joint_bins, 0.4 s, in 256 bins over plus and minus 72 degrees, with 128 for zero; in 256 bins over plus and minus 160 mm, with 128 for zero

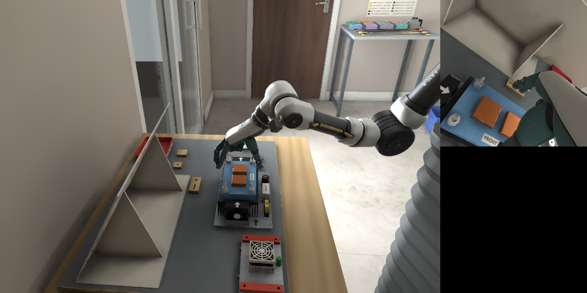R joints 16 12 98 2 -78 17, 521 -328 954, 0 0 -100, 96 -28 0, 96, tips 15 -12 123, 24 105 125, 7 106 126, -10 40 66, -21 39 60. Torso joints 454. Base. Camera 703 396 1466, -15 -84 -52, -98 19 -2

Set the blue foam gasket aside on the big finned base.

125 127 119 126 140 128 255 128 128 128 128 128 128 128 128 128 128 128 128 128 128 128 128 128 128 128
